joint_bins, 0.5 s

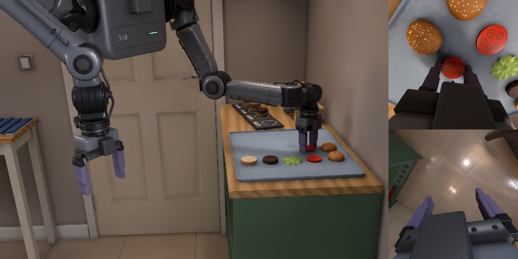R joints -46 123 10 122 -44 0 138, 353 -402 1045, 0 0 -100, 0 -100 0, 94. L joints 20 5 15 70 45 -90 -72, 495 429 883, 1 0 -100, -19 -98 0, 50. Torso joints 584. Base. Camera 1095 -907 1460, -62 71 -33, 76 64 -6

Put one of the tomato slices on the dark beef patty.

128 128 128 128 128 128 128 255 124 138 114 144 134 108 133 130 128 128 128 128
